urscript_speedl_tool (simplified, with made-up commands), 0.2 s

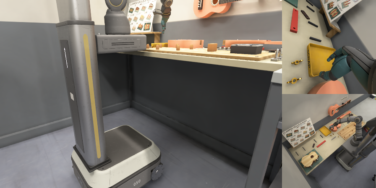R 165 -35 1293, 1 100 5, 12 -5 99, 24, tips 13 14 104, 13 64 106, 5 37 63. Base. Camera 877, 0 32 95, 100 1 0

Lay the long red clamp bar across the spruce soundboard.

speedl(in_tool([-0.005, -0.001, 0.001, 0.00, 0.00, 0.00]), a=5)
rq_move(177)
set_thumb([0.000, 0.000, 0.000])
set_index([0.000, 0.000, 0.000])
set_middle([0.000, 0.000, 0.000])
set_base([-0.004, -0.210, 0.00])
